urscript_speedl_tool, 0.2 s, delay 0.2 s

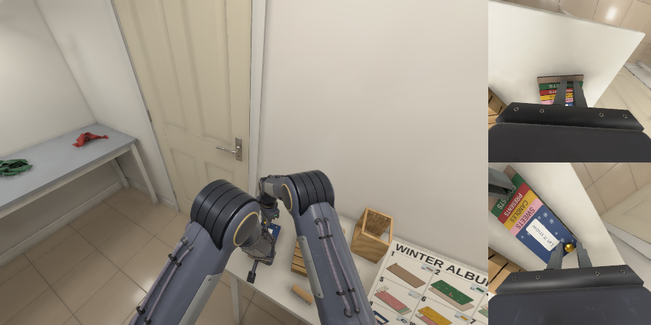R 97 735 520, 0 100 0, -48 0 88, 26. L 47 755 378, -5 93 36, -89 -20 41, 12. Base. Camera 774, 0 61 79, 100 0 0

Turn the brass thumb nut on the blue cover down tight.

speedl(in_tool([0.000, 0.002, -0.002, -0.01, 0.00, -2.06]), a=5) # right
rq_move(195) # right
speedl(in_tool([0.000, 0.000, 0.000, 0.00, 0.00, 0.00]), a=5) # left
rq_move(228) # left
set_base([0.000, 0.000, 0.00])
